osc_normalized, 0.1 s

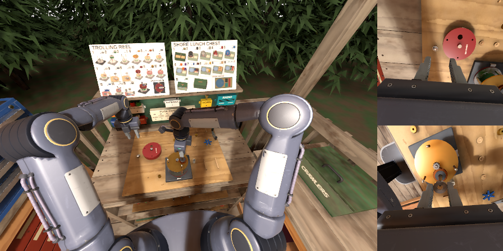R 415 -29 183, -1 0 -100, 96 -26 0, 28. L 554 232 184, 0 0 -100, 0 -100 0, 38. Base. Camera 54 -11 723, 71 -10 -70, -14 -99 0

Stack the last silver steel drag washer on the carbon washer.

[0.000, 0.001, -0.009, -0.002, -0.012, 0.000, 1.00, 0.000, 0.000, 0.000, 0.000, 0.000, 0.000, 0.31, 0.000, 0.000, 0.000]
